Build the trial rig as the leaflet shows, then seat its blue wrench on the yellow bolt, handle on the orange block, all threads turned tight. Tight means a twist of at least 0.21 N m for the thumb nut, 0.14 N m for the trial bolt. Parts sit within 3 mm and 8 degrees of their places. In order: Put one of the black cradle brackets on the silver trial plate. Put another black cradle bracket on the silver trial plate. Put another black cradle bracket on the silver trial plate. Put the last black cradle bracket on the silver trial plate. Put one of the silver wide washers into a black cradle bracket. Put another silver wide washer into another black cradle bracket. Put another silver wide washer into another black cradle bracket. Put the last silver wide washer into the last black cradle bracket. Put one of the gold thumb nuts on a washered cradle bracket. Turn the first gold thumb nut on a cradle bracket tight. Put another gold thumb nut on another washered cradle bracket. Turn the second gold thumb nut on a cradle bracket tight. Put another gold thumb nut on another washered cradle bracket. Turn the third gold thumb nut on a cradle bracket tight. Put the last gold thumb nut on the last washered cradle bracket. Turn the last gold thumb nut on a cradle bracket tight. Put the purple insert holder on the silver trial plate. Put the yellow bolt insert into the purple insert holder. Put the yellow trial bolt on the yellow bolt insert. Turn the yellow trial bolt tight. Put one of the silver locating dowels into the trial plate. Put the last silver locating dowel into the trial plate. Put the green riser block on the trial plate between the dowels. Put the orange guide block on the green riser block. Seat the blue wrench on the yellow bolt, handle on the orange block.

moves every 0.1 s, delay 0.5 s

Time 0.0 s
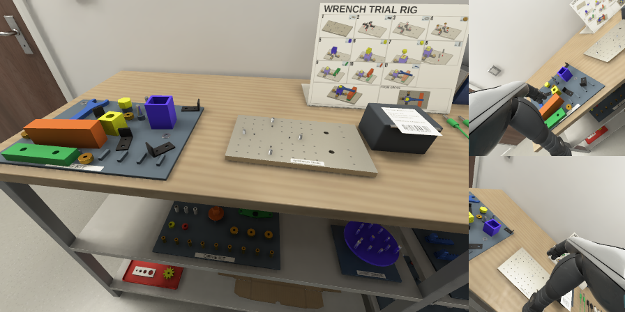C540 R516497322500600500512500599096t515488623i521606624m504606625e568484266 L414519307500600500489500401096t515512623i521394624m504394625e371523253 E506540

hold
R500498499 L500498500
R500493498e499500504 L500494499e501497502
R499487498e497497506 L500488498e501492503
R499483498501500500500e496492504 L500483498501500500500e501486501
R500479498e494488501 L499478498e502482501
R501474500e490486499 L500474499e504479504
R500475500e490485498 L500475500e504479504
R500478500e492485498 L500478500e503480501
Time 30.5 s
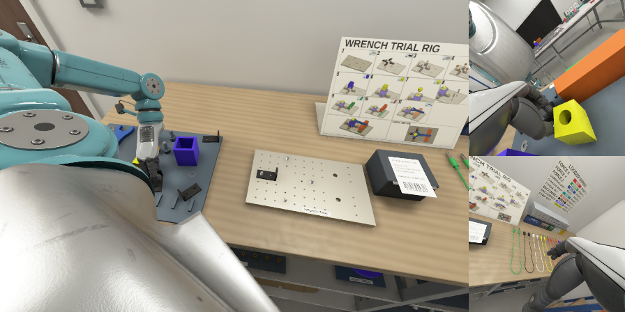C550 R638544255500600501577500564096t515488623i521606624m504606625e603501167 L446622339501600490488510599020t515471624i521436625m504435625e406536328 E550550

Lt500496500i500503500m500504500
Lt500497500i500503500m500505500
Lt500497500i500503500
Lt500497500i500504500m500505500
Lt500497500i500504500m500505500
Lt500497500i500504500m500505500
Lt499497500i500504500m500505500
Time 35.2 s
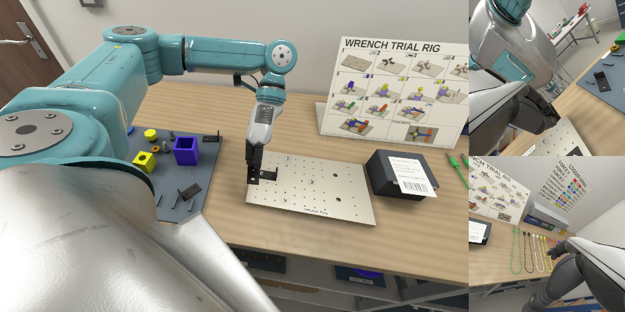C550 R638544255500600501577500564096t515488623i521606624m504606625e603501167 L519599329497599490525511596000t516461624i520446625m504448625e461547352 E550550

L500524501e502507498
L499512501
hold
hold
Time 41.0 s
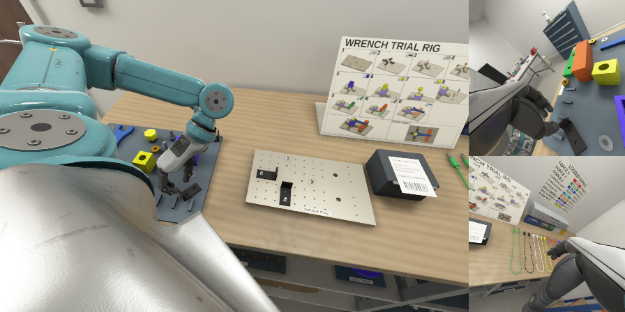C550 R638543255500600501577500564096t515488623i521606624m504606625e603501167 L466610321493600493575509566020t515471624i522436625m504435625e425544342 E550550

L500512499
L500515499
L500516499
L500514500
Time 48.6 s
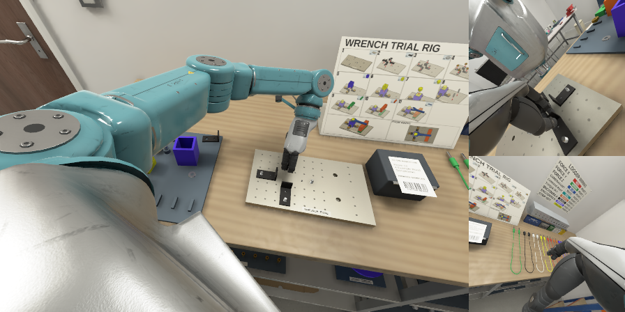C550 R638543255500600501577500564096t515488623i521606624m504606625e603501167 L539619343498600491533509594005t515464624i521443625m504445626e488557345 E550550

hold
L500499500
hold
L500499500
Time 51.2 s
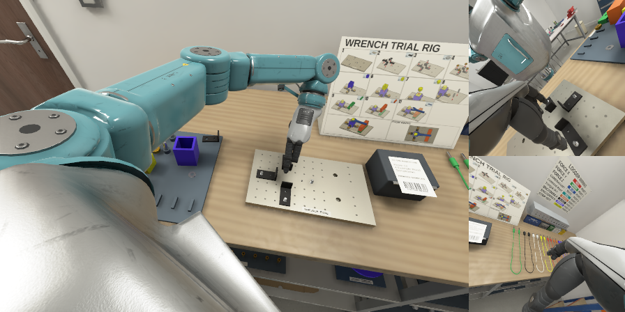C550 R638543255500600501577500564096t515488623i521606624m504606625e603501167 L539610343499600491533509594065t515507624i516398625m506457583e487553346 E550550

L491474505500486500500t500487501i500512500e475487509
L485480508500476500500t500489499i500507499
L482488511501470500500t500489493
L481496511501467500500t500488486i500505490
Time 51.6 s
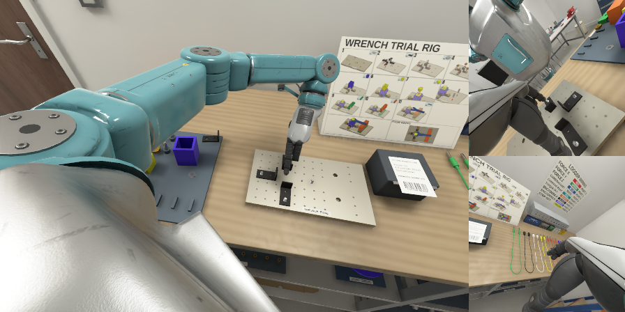C550 R638543255500600501577500564096t515488623i521606624m504606625e603501167 L539610343498600491532509594070t515512623i516397625m507457575e486552347 E550550

L480499511500466500500t500489484i500511482
L480500511500467500500t501491488i501510483
L480500511500467500500i501509491e451493496
L480500511500467500500i500503498
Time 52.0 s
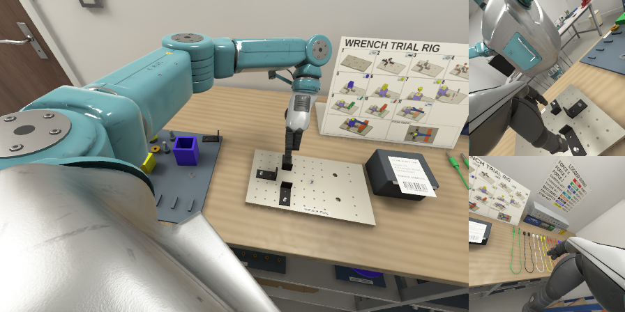C550 R638544255500600501577500564096t515488623i521606624m504606625e603501167 L534600346501600493507507599049t515497624i515411626m506457574e472548351 E550550

L481500511500467501500i500501500
L481500511501467501500t500496499i500502499m500500499
L481500511501467500500t500499500i500502500m499500500
L480500511500466500500t500499500i501503499m500500499
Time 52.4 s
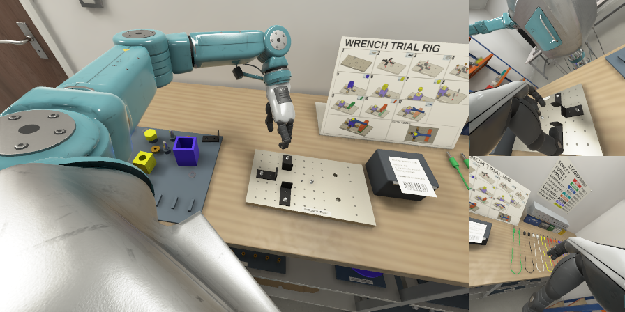C550 R638544255500600501577500564096t515488623i521606624m504606625e603501167 L526600351504600495459506591029t516483608i516422608m506457574e451547351 E550550

L480500511500466501500t500496500i501505499m500500497
L481500511500467501500t500500501i500499500m500500501
L481500510500467501500i499498501m500500501
L481500511500467501500t500502500m500500502
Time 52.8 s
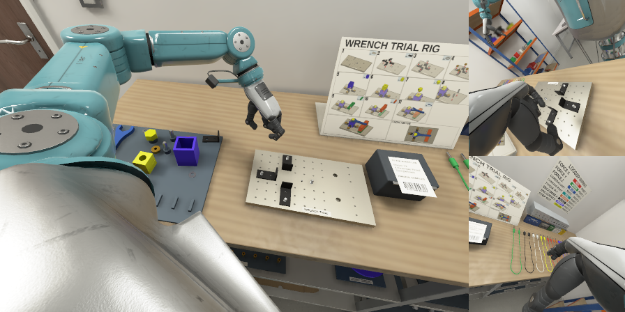C550 R638544255500600501577500564096t515488623i521606624m504606625e603501167 L518600355504600498421505561024t516480606i516426607m506456574e432544346 E550550

L481500511500467500500
L481500511500466500500
L481500511499466501500e485496488
L481499512499466501500e489499490
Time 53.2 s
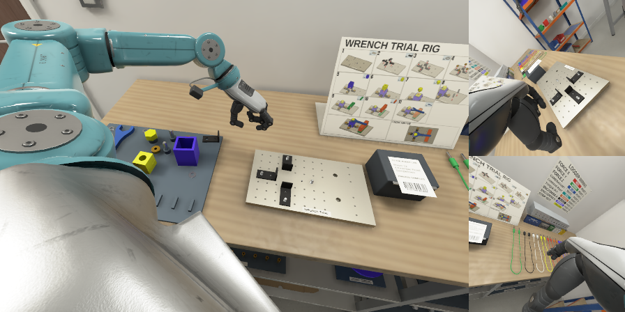C550 R638544255500600501577500564096t515488623i521606624m504606625e603501167 L510600360504600500401504516021t516478607i517428607m506457573e419540339 E550550

L482499512500466501500
L481500511500466501500
L481500511500466500500
L481500512500466500500
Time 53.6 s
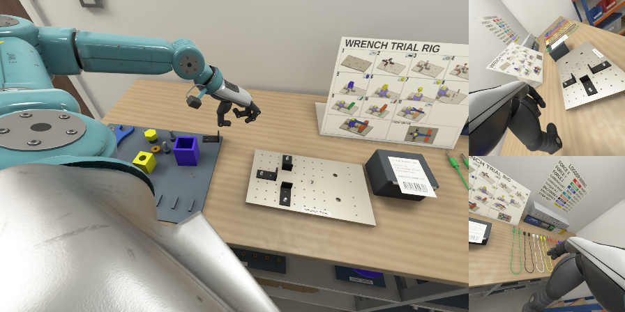C550 R638544255500600501577500564096t515488623i521606624m504606625e603501167 L502600365503600501406503467023t516480606i516426608m506457574e411537332 E550550

L481500512499466500500
L481501511499467500500
L481508511499467500500
L483517510499469501500
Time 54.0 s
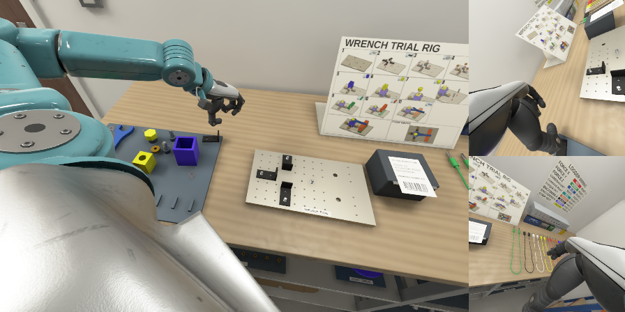C550 R638543255500600501577500564096t515488623i521606624m504606625e603501167 L493600370501600501433501426023t516480606i516426608m506457574e408536330 E550550

L490532507500480501500
L496542503500492500500
L499538500500498500500
L499525500
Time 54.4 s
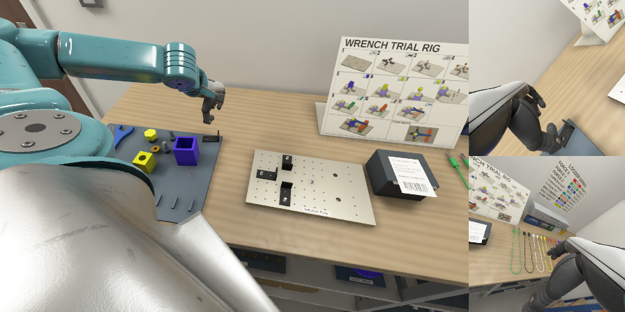C550 R638544255500600501577500564096t515488623i521606624m504606625e603501167 L485600375501600500476500403023t516480606i516426608m506457574e410536331 E550550

L500512500
hold
L500501500
L500500500
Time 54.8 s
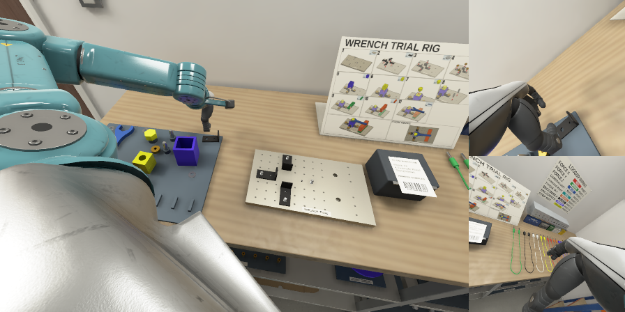C550 R638544255500600501577500564096t515488623i521606624m504606625e603501167 L481614377500600499500499400023t516480606i516426608m506457574e415540336 E550550

hold
hold
L500508498
L500516497501500500500
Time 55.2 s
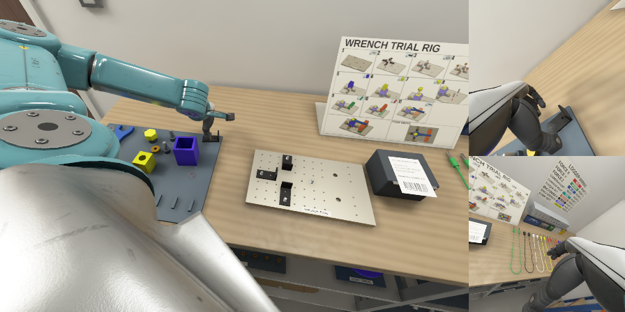C550 R638544255500600501577500564096t515488623i521606624m504606625e603501167 L481619377500600500500500400023t516480606i516426608m506457574e416540337 E550550

L500519498
L500518499
L500514500
L500509500
L500505500
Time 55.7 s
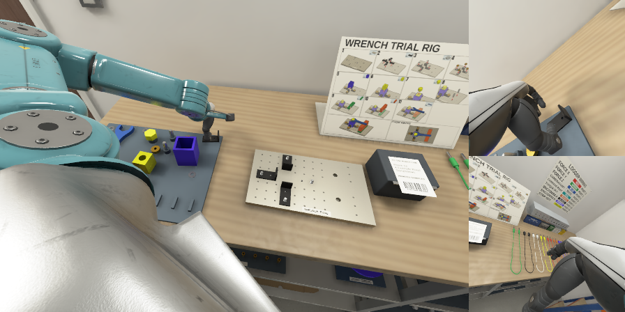C550 R638544255500600501577500564096t515488623i521606624m504606625e603501167 L481621376500600500500500400023t516480606i516426608m506457574e417541337 E550550

hold
hold
Lt500497500i500503500
Lt501495500i501505500
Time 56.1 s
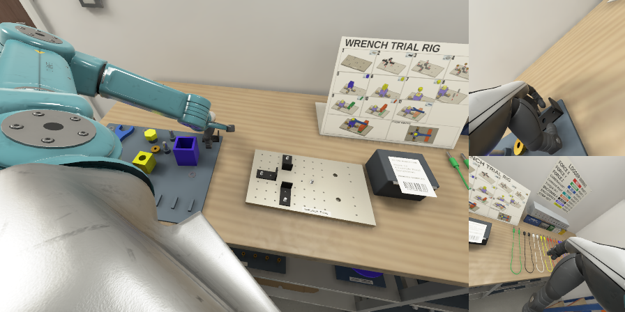C550 R638544255500600501577500564096t515488623i521606624m504606625e603501167 L481628376500600500500500400023t516480606i516426608m506457574e419543339 E550550

hold
Li501505500
Lt500498500i500505500
hold
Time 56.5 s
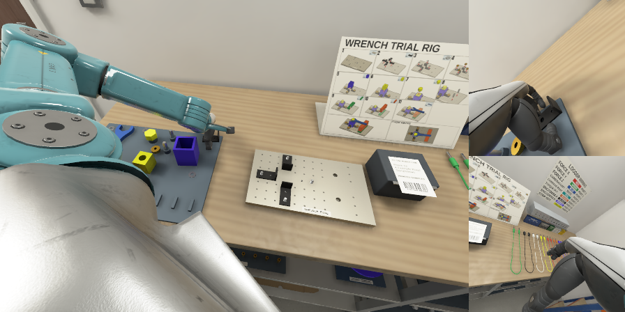C550 R638544255500600501577500564096t515488623i521606624m504606625e603501167 L481629376500600501500501400023t516479606i516427607m506457574e419543339 E550550

Lt500498500i501506500
Lt500498500
Li501506499
Lt501498500i501506499
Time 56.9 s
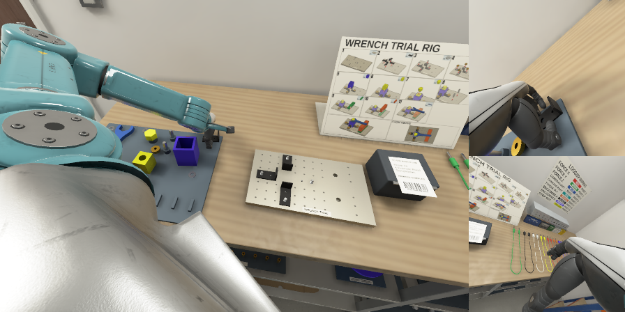C550 R638544255500600501577500564096t515488623i521606624m504606625e603501167 L481628377500600501501501400017t517475606i517428608m506457574e419543339 E550550

hold
Lt501498500i501506500
Lt499501499i500502499
Lt499499499i500503498m500500498
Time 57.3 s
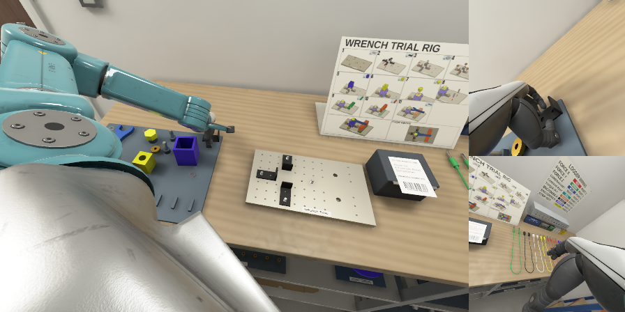C550 R638544255500600501577500564096t515488623i521606624m504606625e603501167 L481628377500600501501501400015t517473606i517429609m506457574e419543339 E550550

Lm500500497
Lt500497499i500504499m500500497
Lm500500497
Lm500500497
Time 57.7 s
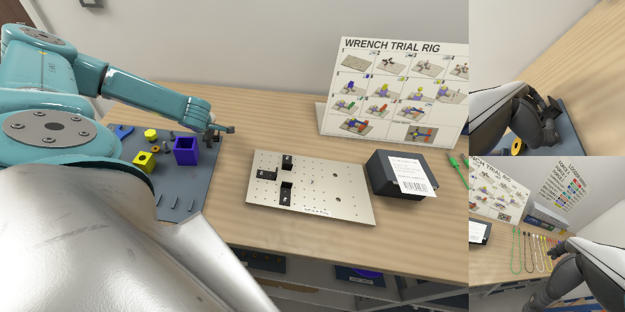C550 R638544255500600501577500564096t515488623i521606624m504606625e603501167 L481628377500600501501501400012t518472607i517433608m506457574e419543339 E550550

Li501504499m500500497
L500500499t501496499i501505498m500500497
L500496499
L500489500t501495499i501506498m500500497
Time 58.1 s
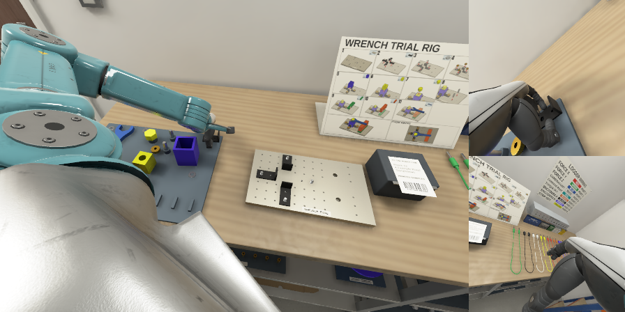C550 R638544255500600501577500564096t515488623i521606624m504606625e603501167 L481629376500600500500500400013t517472606i517433608m506456571e419543339 E550550

L500478501
L500467500500501500500
L505457497500507500500t500494497m500499498
L511453493500514500500
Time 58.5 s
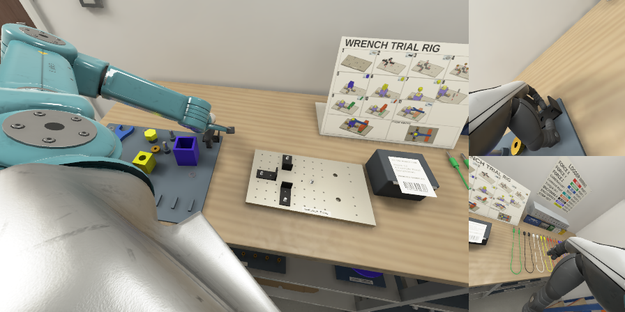C550 R638544255500600501577500564096t515488623i521606624m504606625e603501167 L481628376500600500500500400012t518472606i517434608m506456567e419543338 E550550

L517467489500523500500
L523485486499531500500e492498494
L526496485499534500500e496502498
L526499485500534500500
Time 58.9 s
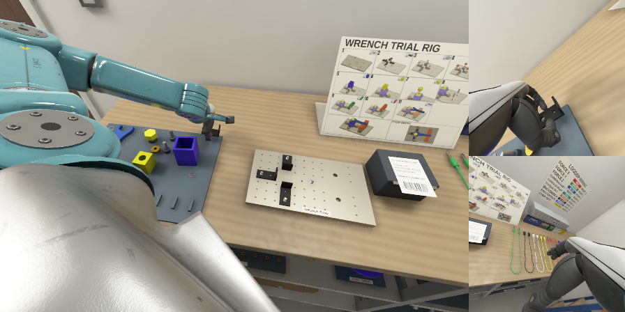C550 R638544255500600501577500564096t515488623i521606624m504606625e603501167 L482615376500600501496501400013t518473607i518434608m506456565e414539335 E550550

L525500484500535500500
L525501483499535500500
L526500484500534500500
L526500485500534500500
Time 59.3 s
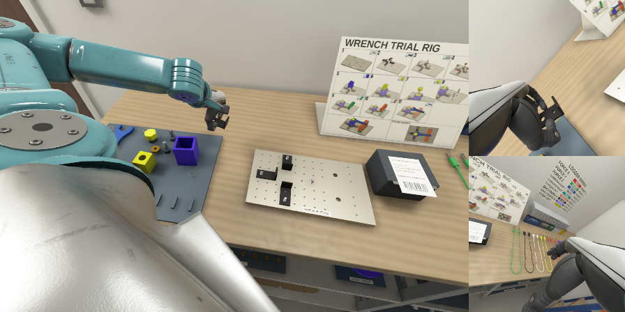C550 R638543255500600501577500564096t515488623i521606624m504606625e603501167 L491606370500600500457500410013t518472606i518434608m506455564e411537332 E550550

L526501484500535500500
L525500484500535500500
L525500484500535500500
L526500484499535500500
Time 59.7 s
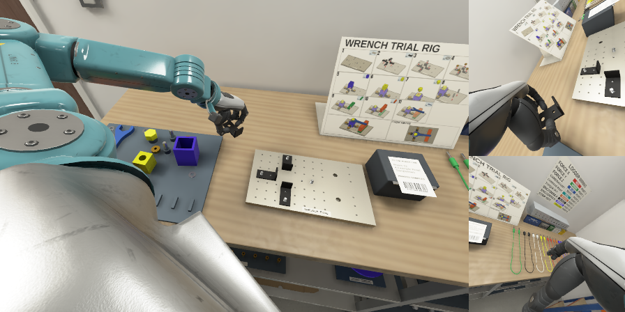C550 R638544255500600501577500564096t515488623i521606624m504606625e603501167 L502606363500600500418500442013t518472606i518434608m506455564e413538334 E550550

L526500484499535500500
L526500484500535499500
L526500484500535499500e535508515
L525500484500534500500e539507514
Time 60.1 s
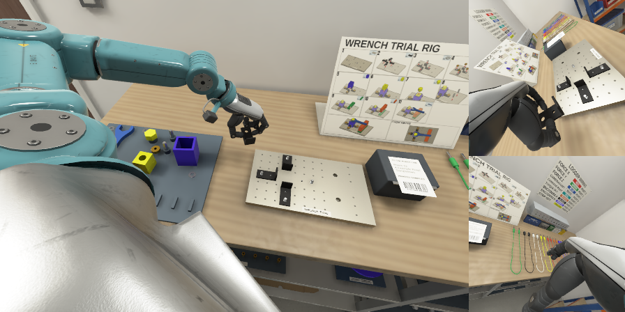C550 R638544255500600501577500564096t515488623i521606624m504606625e603501167 L513606356500600500401500490013t518472606i518434608m506455564e421541340 E550550

L525500484500534500500e545508513
L526500484500534500500
L526500485500534500500
L526500484500535500500
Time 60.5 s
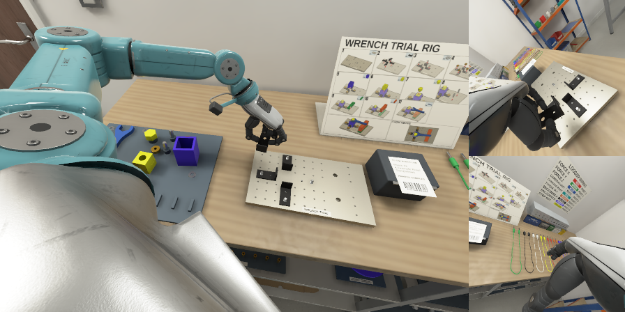C550 R638544255500600501577500564096t515488623i521606624m504606625e603501167 L524606350500600500408500540013t518472606i518434608m506455564e434545347 E550550

L526500484500535500500
L526500484500534500500
L526503484500534500500e557500492
L524509485501533500500e554502487
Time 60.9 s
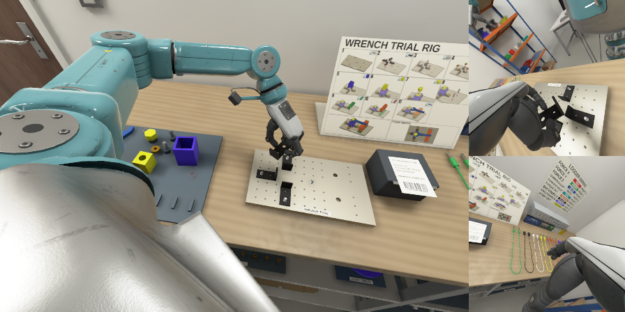C550 R638544255500600501577500564096t515488623i521606624m504606625e603501167 L535606343500600500439500579013t518472606i518434608m506455564e454549351 E550550

L519524488501525500500e544510485
L512537491500517500500e532516485
L506536496500509500500
L502526499
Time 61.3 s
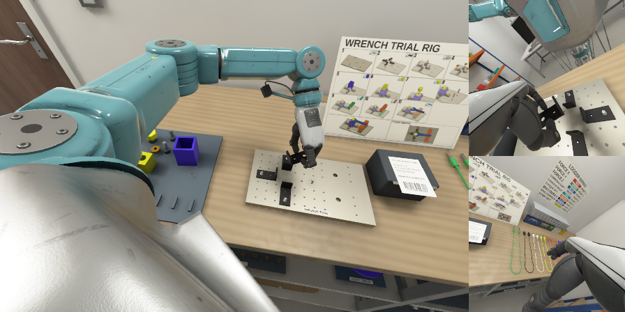C550 R638544255500600501577500564096t515488623i521606624m504606625e603501167 L546606336500600499486501599013t518472606i518434608m506455564e477551349 E550550

L500513500
L500504501
hold
L500500500
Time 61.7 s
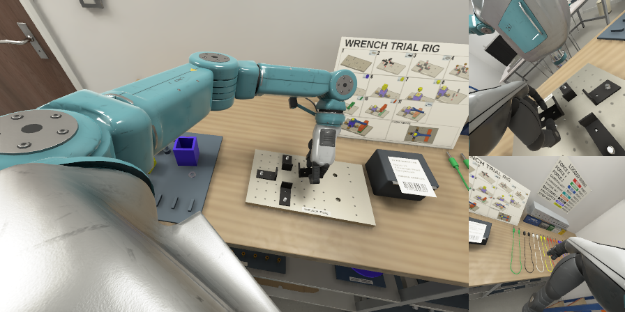C550 R638544255500600501577500564096t515488623i521606624m504606625e603501167 L552619332500600499514501599013t518472606i518434608m506455564e492557343 E550550

hold
hold
hold
L500500500501500504500
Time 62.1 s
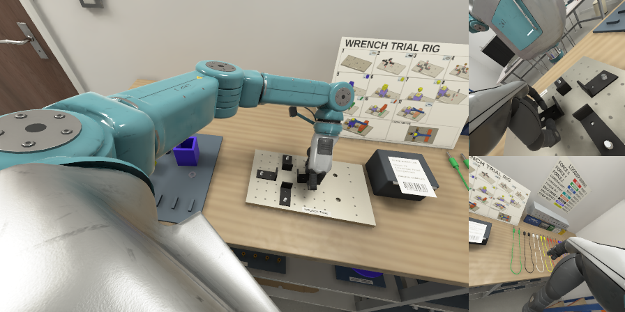C550 R638544255500600501577500564096t515488623i521606624m504606625e603501167 L552622332500600499514501599013t518472606i518434608m506455564e493559342 E550550

L501500500503501508500
L502500500504502512500
L502500500504502514500
L502500500503501512500
L501499500502501508500
L500499500501501504500
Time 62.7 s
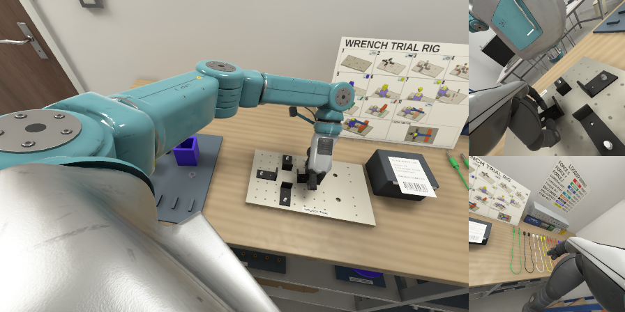C550 R638544255500600501577500564096t515488623i521606624m504606625e603501167 L552622332496600500514500599013t518472606i518434608m506455564e496558341 E550550

L500500500501500502500
hold
hold
hold
